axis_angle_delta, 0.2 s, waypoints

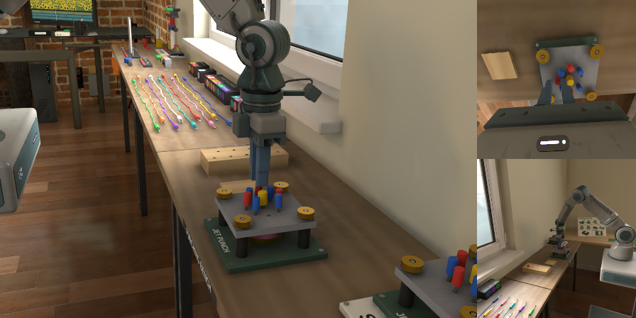R 566 -158 110, 0 0 -100, 4 -100 0, 18. Base. Camera 327 -883 428, 25 90 -35, 96 -26 2

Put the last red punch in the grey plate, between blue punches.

position: 0.6 1.8 0.9; rotation: -0.97 0.15 -0.18 0.1; gripper: 1.7
base: 0.0 0.0 0.0
